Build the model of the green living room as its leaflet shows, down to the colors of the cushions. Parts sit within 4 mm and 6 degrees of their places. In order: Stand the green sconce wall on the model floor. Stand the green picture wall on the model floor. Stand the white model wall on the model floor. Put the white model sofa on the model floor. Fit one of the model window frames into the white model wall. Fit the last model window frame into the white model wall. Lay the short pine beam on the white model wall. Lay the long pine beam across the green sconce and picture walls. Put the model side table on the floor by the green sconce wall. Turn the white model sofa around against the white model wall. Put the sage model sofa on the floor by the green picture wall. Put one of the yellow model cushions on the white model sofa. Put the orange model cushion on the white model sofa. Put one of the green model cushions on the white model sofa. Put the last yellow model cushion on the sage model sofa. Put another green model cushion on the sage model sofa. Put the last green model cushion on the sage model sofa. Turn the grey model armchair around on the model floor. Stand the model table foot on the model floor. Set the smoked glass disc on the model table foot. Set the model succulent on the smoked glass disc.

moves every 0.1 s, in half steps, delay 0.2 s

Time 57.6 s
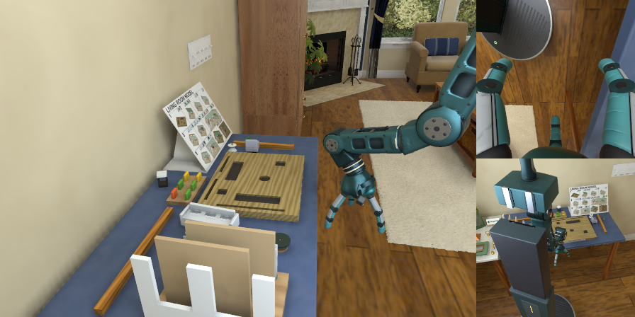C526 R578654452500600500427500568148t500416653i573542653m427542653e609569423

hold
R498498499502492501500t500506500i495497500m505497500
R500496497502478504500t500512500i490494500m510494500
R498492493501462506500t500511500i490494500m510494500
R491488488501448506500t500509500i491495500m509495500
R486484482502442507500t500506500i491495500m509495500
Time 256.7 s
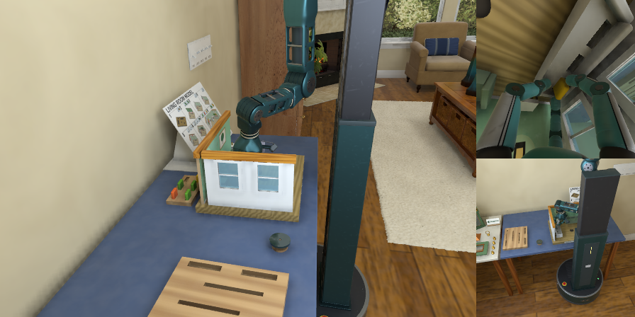C526 R496637484482594471482467407035t500482652i525514655m474515655e549571532

R500500500i505503501
Ri503502501
Ri499500501
Ri497498501m501500500
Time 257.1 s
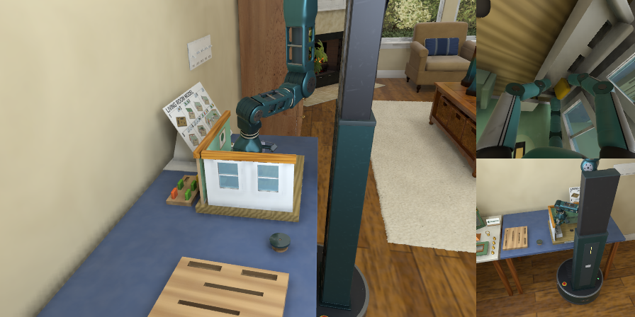C526 R496637484482594471482467407039t500482652i529517655m472516655e549571532

hold
Ri496498500
hold
hold
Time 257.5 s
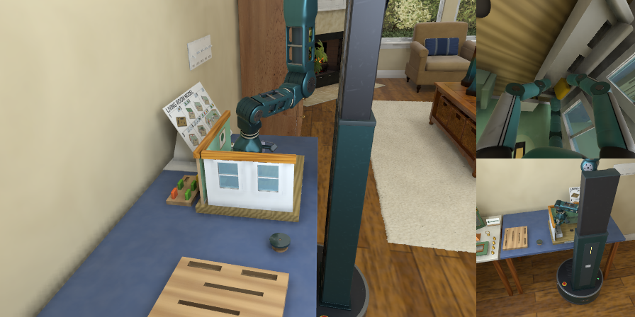C526 R496637484482594471482467407036t500482652i526515655m473516655e549571532

R500488503i501501499
R501472506i503502499
R501464508
R503466510i503502499m499500499
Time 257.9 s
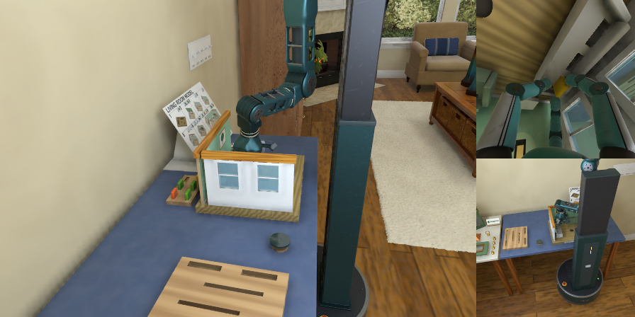C526 R496635484482594471482467407035t500482652i525514655m473516655e549570532

R502478507m498501499
R500492503
Ri501501499m499501499
hold
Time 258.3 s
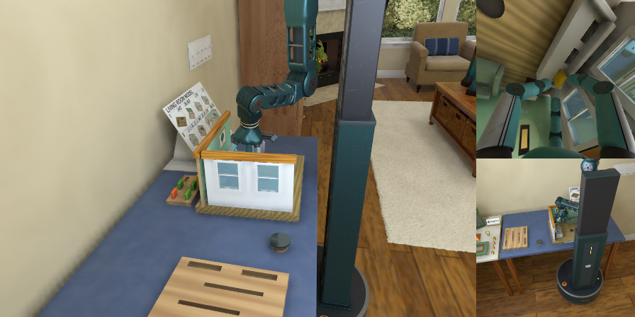C526 R497629486482594471482467407038t500482652i528516654m472516654e550570533

R500498500t500492500i494497499m506496499
R500484500498496503500t500487500i498499499m502499499
R499466504494488508500
R496442512491480511500i501501500
R492418519492474514500
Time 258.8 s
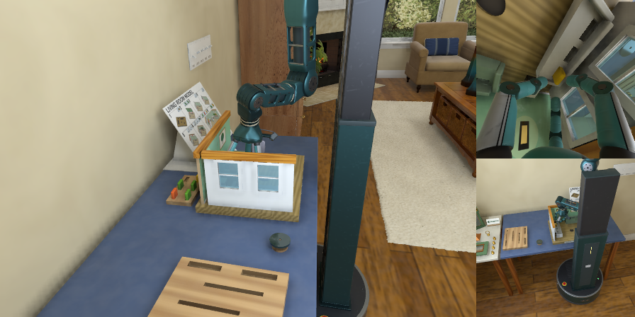C526 R497626486481593469485466407040t500473652i525515652m475515653e551570534

R486402527494468518500
R477396533497466520500
R467404532498466519500
R457418529502466517500
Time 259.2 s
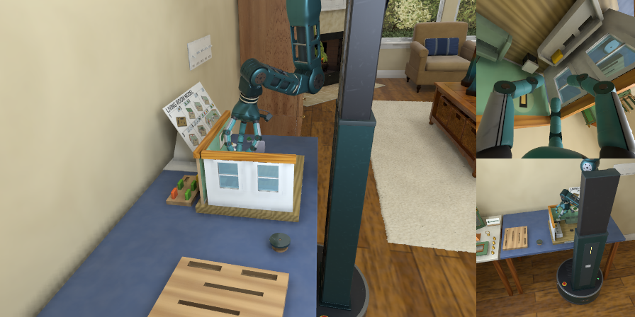C526 R493604491477588458513460409045t500469652i526515652m474515652e558569537

R444440522506468512500
R433462514509470507500
R414482509513466500500
R394498506517462495500
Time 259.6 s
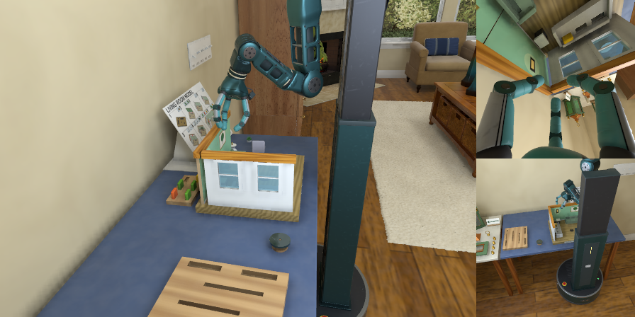C526 R484591496480587456535464414045t500469652i526515652m474515652e554570531

R384516503518458496500
R385532501518458496500
R397550498518460496500
R411566494518460496500
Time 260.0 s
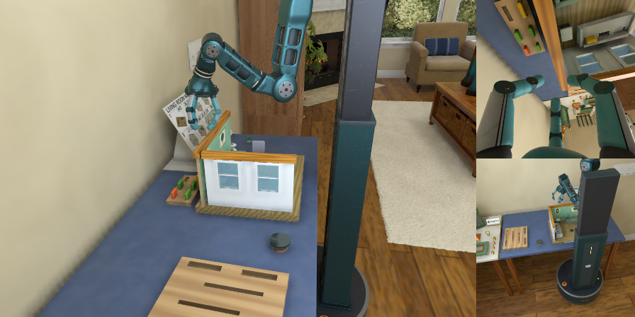C526 R461593497495593462559473424045t500469652i526515652m474515652e531570522

R425586489517458498500
R433600488517458498500
R444608487516460500500
R456610485514462501500
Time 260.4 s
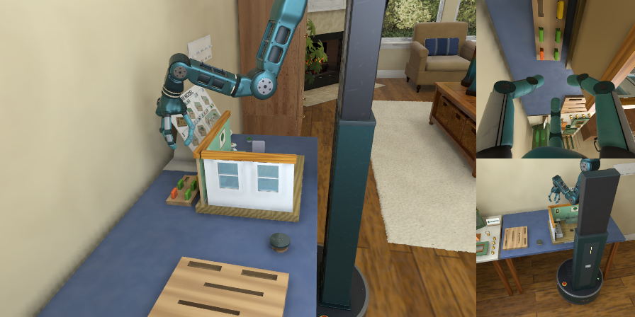C526 R440612496511597478582479447045t500469652i526515652m474515652e511564517

R471604488514464501500
R483594489512466501500
R495574491509472502500
R503554492506480502500
